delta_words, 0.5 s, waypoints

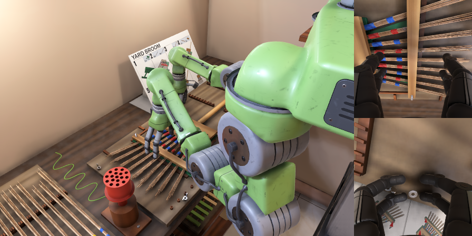R -2 732 1075, 0 100 0, -25 0 -97, 22, tips 18 -19 130, 18 19 131, -18 19 130, -18 -19 131. L -60 651 719, -1 100 1, -64 0 -77, 111, tips 19 64 150, 18 -63 149, -18 -64 149, -18 64 149. Base. Camera 748, -1 60 80, 100 2 0

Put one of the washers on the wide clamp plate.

R down 1 tipaway 0 open 1t500500500i500500500m500500500r500499501 L right 0 open 15t500510497i500489497m500490497r500509497 B500500500
